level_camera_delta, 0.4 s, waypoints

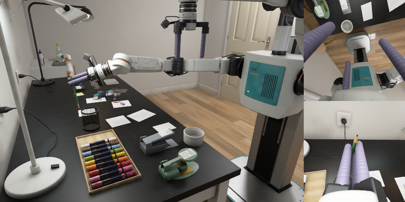R -368 250 878, -94 31 -17, -35 -82 44, 14. L 134 116 809, 0 100 0, -44 0 90, 116. Camera 488, 0 36 93, 100 0 0

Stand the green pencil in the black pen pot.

R535517505501500496494 L500500500500500500500
